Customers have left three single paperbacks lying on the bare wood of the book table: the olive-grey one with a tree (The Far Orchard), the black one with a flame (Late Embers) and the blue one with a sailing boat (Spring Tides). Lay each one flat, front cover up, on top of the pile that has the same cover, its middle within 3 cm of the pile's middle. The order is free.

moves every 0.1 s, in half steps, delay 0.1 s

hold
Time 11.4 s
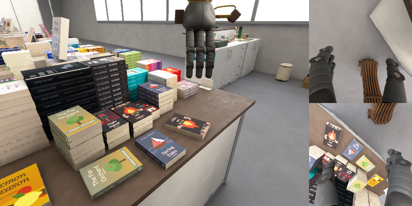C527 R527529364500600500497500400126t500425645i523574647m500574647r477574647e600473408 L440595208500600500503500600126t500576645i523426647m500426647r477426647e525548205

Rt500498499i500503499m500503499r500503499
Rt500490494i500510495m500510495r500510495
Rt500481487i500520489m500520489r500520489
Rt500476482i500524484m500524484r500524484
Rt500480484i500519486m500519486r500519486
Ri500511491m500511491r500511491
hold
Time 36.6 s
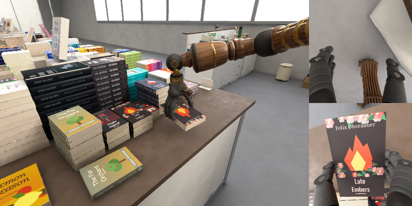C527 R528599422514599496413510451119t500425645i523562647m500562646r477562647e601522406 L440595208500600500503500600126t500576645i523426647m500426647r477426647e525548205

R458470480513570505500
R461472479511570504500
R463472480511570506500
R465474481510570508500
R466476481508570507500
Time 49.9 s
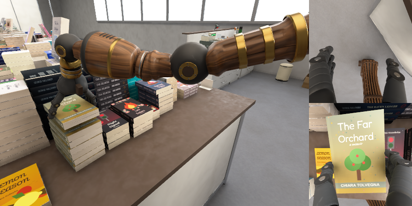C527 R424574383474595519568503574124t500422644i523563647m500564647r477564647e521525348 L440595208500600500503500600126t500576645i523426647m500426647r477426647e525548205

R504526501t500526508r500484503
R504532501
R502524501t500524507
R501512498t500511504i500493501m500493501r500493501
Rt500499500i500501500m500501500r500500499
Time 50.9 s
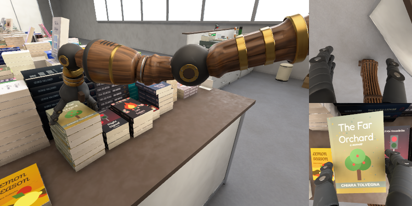C527 R424580383474594520567504574126t500419642i523567647m500567646r477568646e522526348 L440595208500600500503500600126t500576645i523426647m500426647r477426647e525548205

Rt500495497m500513495
Rt500500499
Rt500502501
R503498499t500502501m500501499
Rr500501500
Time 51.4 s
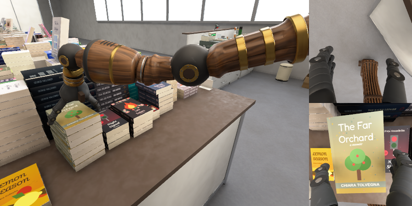C527 R424580383474594520567504574126t500414638i523583641m500583641r477583641e522526348 L440595208500600500503500600126t500576645i523426647m500426647r477426647e525548205

hold
hold
R502472501
R503446499
R513434488502500501500
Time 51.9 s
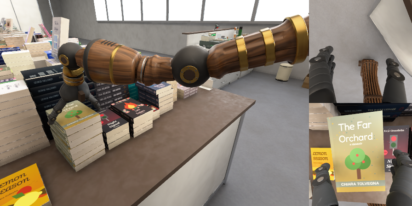C527 R424578383474595520567504574126t500414639i523584641m500584641r477584641e522527348 L440595208500600500503500600126t500576645i523426647m500426647r477426647e525548205

R526434476504500501500
R538454465503500503500
R548478456505500504500
R557492451505500504500
R564496443506500507500
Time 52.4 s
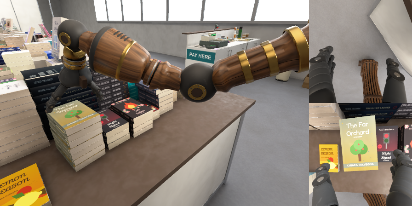C527 R432564376471593523567503574126t500414639i523584641m500584640r477584641e528539347 L440595208500600500503500600126t500576645i523426647m500426647r477426647e525548205

R570496436507500509500
R576496432507500509500
R577496430508500507500
R574498431508500507500
R568498436506500507500
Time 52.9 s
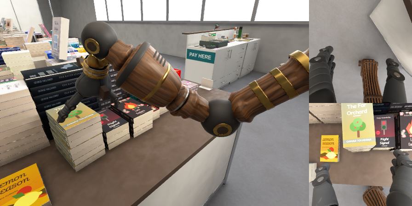C527 R451562359463588529567504574126t500414639i523584641m500584640r477584641e543560339 L440595208500600500503500600126t500576645i523426647m500426647r477426647e525548205

R555500450505500504500
R538500465
R521500482
R508500495
hold
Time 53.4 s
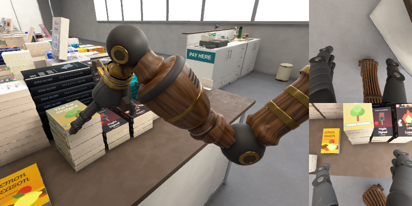C527 R464562347460586532567503575126t500414639i523584641m500584640r477584641e552569327 L440595208500600500503500600126t500576645i523426647m500426647r477426647e525548205

hold
hold
hold
R500500500
hold
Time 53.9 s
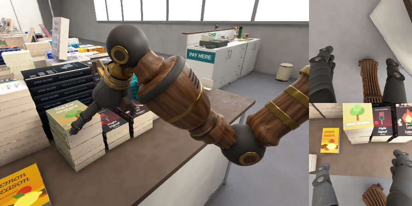C527 R464562347460586532567503574126t500414639i523584641m500584640r477584641e552569327 L440595208500600500503500600126t500576645i523426647m500426647r477426647e525548205

hold
hold
hold
hold
hold
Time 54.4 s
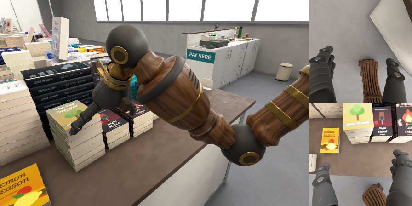C527 R464562347460586532567503574126t500414639i523584641m500584640r477584641e552569327 L440595208500600500503500600126t500576645i523426647m500426647r477426647e525548205

hold
hold
hold
hold
hold
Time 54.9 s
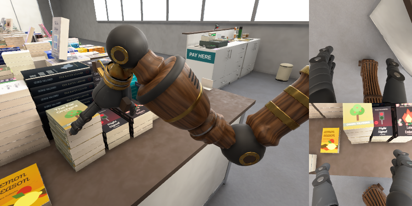C527 R464562347460586532567503574126t500414639i523584641m500584640r477584641e552569327 L440595208500600500503500600126t500576645i523426647m500426647r477426647e525548205

done
